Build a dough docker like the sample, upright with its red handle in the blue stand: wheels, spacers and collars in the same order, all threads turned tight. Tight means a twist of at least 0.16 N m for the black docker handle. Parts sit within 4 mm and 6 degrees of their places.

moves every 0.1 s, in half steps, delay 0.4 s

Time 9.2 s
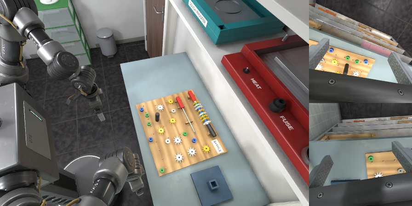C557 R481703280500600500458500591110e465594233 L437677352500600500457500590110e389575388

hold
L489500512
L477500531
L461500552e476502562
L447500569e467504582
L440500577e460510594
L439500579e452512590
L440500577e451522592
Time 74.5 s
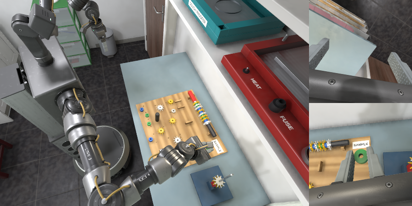C557 R568696312572561534542500409023e467649254 L421676469500600500447500585110e372583505

R531472421499500497500
R527496428
R521508443
R514510466
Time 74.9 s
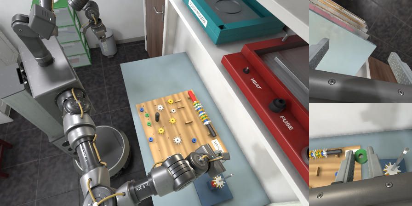C557 R575677295573559534542501409023e466648254 L421676469500600500447500585110e372583505

hold
hold
hold
hold
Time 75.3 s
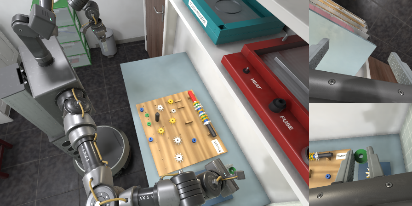C557 R580677281573559534542500409023e468648254 L422676469500600500447500585110e372583505

R498500499
R498502499
R498504499
R497508501
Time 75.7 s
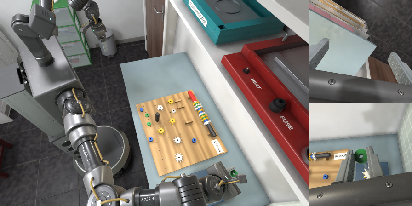C557 R580677281574559533541500409023e468648254 L421676470500600500447500585110e372583505

R497510501
R497512501
R496512498
R496510498
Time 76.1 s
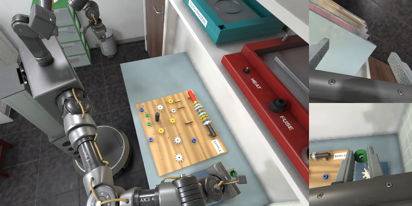C557 R580677280574559533541500409023e468648254 L422676469500600500447500585110e372583505

R496510498
R498510499
R500508500
hold
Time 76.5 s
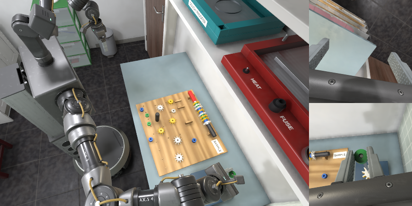C557 R579680280574559533541500409023e466648254 L422676469500600500447500585110e372583505

hold
hold
R499520502498500508500
R501542503495500513500
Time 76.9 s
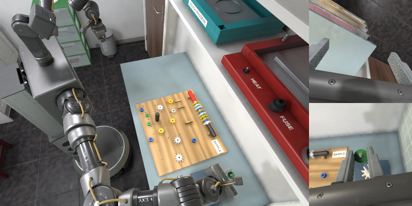C557 R579682280574559533541500409023e466648253 L421676469500600500447500585110e372583505

R504566502494500511500
R504582500497500505500
R501594498
R500600500
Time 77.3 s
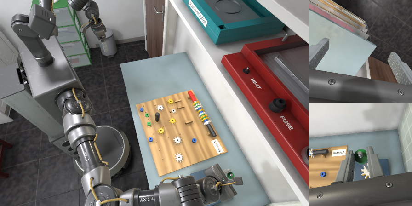C557 R579686280571563533542500409023e468649254 L421676469500600500447500585110e372583505

R500592500
R500576500
R500554500
R499534502500500500519
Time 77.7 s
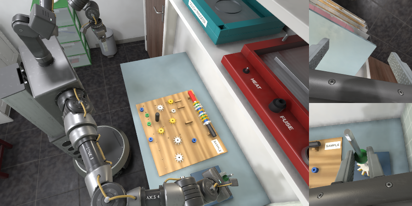C557 R580702280569565532542500409023e469650255 L422676469500600500447500585110e372583505

hold
R498502499
hold
R498498499
